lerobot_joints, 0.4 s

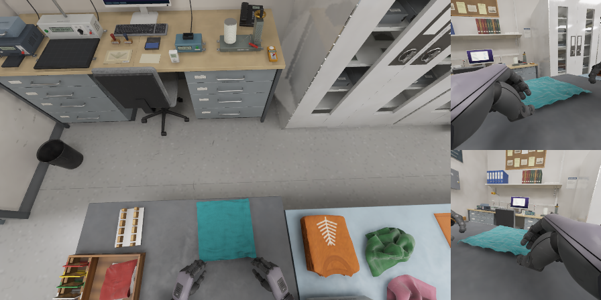R joints -51 11 85 147 -48 -121, 64 -122 851, 36 62 -70, 88 1 47, 22, tips 15 29 124, 22 65 126, 5 65 125, -11 40 66, -27 38 60. L joints -52 7 85 145 -46 -124, 64 95 852, 39 -60 -70, -88 -2 -47, 21, tips 15 -29 124, 22 -65 126, 5 -65 126, -11 -40 66, -27 -38 60. Torso joints 641. Base. Camera 219 -2 1731, 41 -1 -91, -3 -100 0
{"right_j1.pos": -51.1, "right_j2.pos": 11.0, "right_j3.pos": 84.6, "right_j4.pos": 147.0, "right_j5.pos": -47.8, "right_j6.pos": -121.5, "right_grip.pos": 23, "right_thumb_x.pos": 15.0, "right_thumb_y.pos": 28.6, "right_thumb_z.pos": 124.4, "right_index_x.pos": 22.1, "right_index_y.pos": 65.3, "right_index_z.pos": 125.5, "right_middle_x.pos": 5.0, "right_middle_y.pos": 65.2, "right_middle_z.pos": 125.5, "right_ring_x.pos": -11.3, "right_ring_y.pos": 40.2, "right_ring_z.pos": 65.9, "right_little_x.pos": -27.1, "right_little_y.pos": 37.8, "right_little_z.pos": 59.6, "left_j1.pos": -51.8, "left_j2.pos": 6.6, "left_j3.pos": 85.4, "left_j4.pos": 145.5, "left_j5.pos": -46.4, "left_j6.pos": -123.5, "left_grip.pos": 22, "left_thumb_x.pos": 15.1, "left_thumb_y.pos": -28.9, "left_thumb_z.pos": 124.2, "left_index_x.pos": 22.0, "left_index_y.pos": -64.9, "left_index_z.pos": 125.7, "left_middle_x.pos": 5.0, "left_middle_y.pos": -64.6, "left_middle_z.pos": 125.7, "left_ring_x.pos": -11.3, "left_ring_y.pos": -39.7, "left_ring_z.pos": 65.7, "left_little_x.pos": -27.1, "left_little_y.pos": -37.8, "left_little_z.pos": 59.6, "t1.pos": 641.3, "forward.pos": 0.0, "left.pos": 0.0, "turn_left.pos": 0.0}

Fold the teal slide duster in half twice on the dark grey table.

{"right_j1.pos": -53.5, "right_j2.pos": 11.9, "right_j3.pos": 96.5, "right_j4.pos": 139.5, "right_j5.pos": -38.4, "right_j6.pos": -111.6, "right_grip.pos": 22, "right_thumb_x.pos": 15.0, "right_thumb_y.pos": 28.1, "right_thumb_z.pos": 124.4, "right_index_x.pos": 21.7, "right_index_y.pos": 64.7, "right_index_z.pos": 125.8, "right_middle_x.pos": 5.0, "right_middle_y.pos": 65.3, "right_middle_z.pos": 125.7, "right_ring_x.pos": -11.5, "right_ring_y.pos": 40.5, "right_ring_z.pos": 65.5, "right_little_x.pos": -27.3, "right_little_y.pos": 37.2, "right_little_z.pos": 59.5, "left_j1.pos": -53.9, "left_j2.pos": 8.6, "left_j3.pos": 96.5, "left_j4.pos": 138.8, "left_j5.pos": -37.8, "left_j6.pos": -113.3, "left_grip.pos": 22, "left_thumb_x.pos": 15.2, "left_thumb_y.pos": -29.0, "left_thumb_z.pos": 124.2, "left_index_x.pos": 21.8, "left_index_y.pos": -64.3, "left_index_z.pos": 125.7, "left_middle_x.pos": 5.0, "left_middle_y.pos": -64.5, "left_middle_z.pos": 125.7, "left_ring_x.pos": -11.5, "left_ring_y.pos": -39.7, "left_ring_z.pos": 65.6, "left_little_x.pos": -27.3, "left_little_y.pos": -37.2, "left_little_z.pos": 59.4, "t1.pos": 641.2, "forward.pos": 0.1, "left.pos": 0.2, "turn_left.pos": 0.0}
